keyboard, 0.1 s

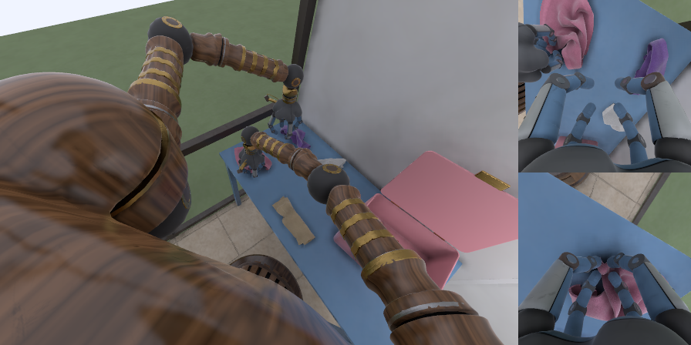R -38 875 555, 0 100 1, -28 -1 96, 26, tips 0 -22 179, 20 0 179, 0 24 177, -23 0 180. L 126 685 676, 0 100 0, -20 0 98, 60, tips 0 39 179, 40 0 179, 0 -40 179, -40 0 179. Base. Head 35 58. Camera 1685, 0 85 53, 100 0 0

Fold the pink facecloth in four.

R> x1 thumb 0 1 0 index -1 0 0 ring 1 0 0
